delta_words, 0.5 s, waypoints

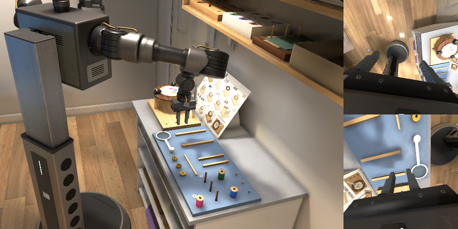R 88 789 1302, 0 100 0, -95 0 -32, 31. L -412 431 1726, 0 100 0, 99 0 -13, 110. Base. Camera 930, 2 50 87, 100 -5 0

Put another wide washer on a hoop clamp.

R right 22 down 30 near 195 L right 0 tipaway 0 B500500500
